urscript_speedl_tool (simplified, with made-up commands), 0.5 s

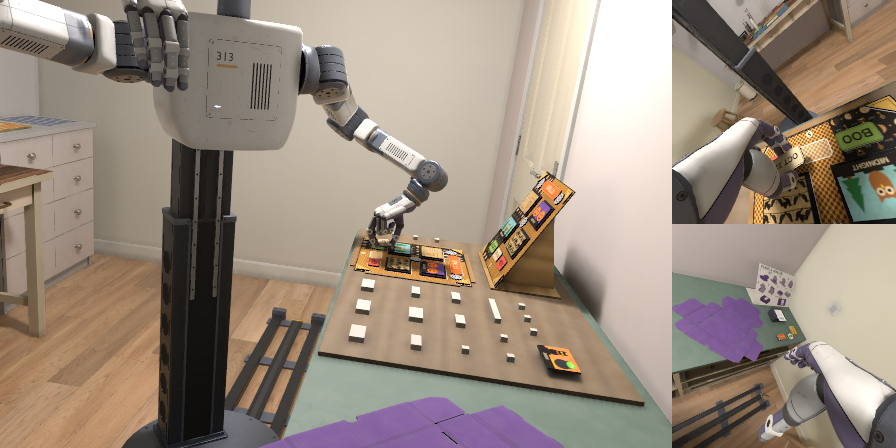R -228 39 806, 0 100 0, 52 0 -86, 96, tips 15 -12 123, 21 106 124, 4 106 125, -13 107 122, -28 104 102. L 181 453 1528, 0 100 -1, 100 0 10, 29, tips 16 -25 124, 24 -69 126, 6 -69 126, -10 -40 64, -22 -39 58. Base. Camera 517, 3 26 96, 99 -10 0

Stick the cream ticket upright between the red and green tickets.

right: speedl(in_tool([0.000, 0.000, 0.000, 0.00, 0.00, 0.00]), a=5)
right: rq_move(0)
right: set_thumb([0.000, 0.000, 0.000])
right: set_index([0.000, 0.000, 0.000])
right: set_middle([0.000, 0.000, 0.000])
right: set_ring([0.000, 0.000, 0.000])
right: set_little([0.000, 0.000, 0.000])
left: speedl(in_tool([0.054, -0.025, 0.058, 0.01, 0.01, 0.33]), a=5)
left: rq_move(186)
left: set_thumb([0.000, 0.000, 0.000])
left: set_index([0.000, 0.000, 0.000])
left: set_middle([0.000, 0.000, 0.000])
left: set_ring([0.000, 0.000, 0.000])
left: set_little([0.000, 0.000, 0.000])
set_base([0.000, 0.000, 0.000])
